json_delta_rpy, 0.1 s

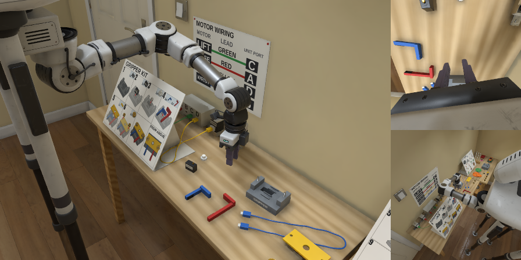R 631 -322 89, 0 0 -100, 94 33 0, 30. Base. Camera 10 -909 766, 52 65 -55, 78 -62 0

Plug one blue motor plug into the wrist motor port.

{"arm": {"position": {"x": -9.3, "y": -21.5, "z": -0.5}, "rotation": {"roll": 0.0, "pitch": 0.0, "yaw": 2.8}}}
